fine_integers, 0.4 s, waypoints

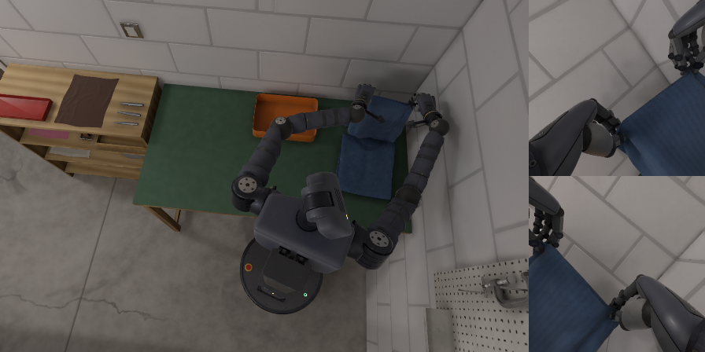R 815 -233 1135, 46 25 -85, 75 41 52, 0, tips 13 40 125, 22 52 126, 9 55 127, -13 47 122, -28 49 109. L 767 -36 1134, 52 -1 -85, -85 2 -52, 1, tips 19 -40 124, 21 -58 126, 4 -53 128, -13 -47 121, -27 -49 110. Base. Camera -218 29 2361, 33 15 -93, 42 -91 0
81522,-23326,113508,14255,23936,6721,0,1341,3960,12483,2180,5234,12628,856,5536,12725,-1255,4743,12184,-2783,4927,10875,76682,-3601,113357,-18958,19330,-5412,81,1882,-3982,12358,2064,-5807,12629,446,-5319,12775,-1251,-4696,12148,-2713,-4888,10962,0,0,0

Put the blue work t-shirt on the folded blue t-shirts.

68886,-26470,105376,14457,24420,5931,0,2218,8547,9569,1786,2434,11131,478,3798,11797,-1252,4728,12178,-2742,5006,10871,64026,-6740,105252,-19404,19695,-4794,0,2208,-8029,9873,1880,-3102,11269,507,-3521,11765,-1247,-4680,12140,-2706,-4886,10962,1,0,2
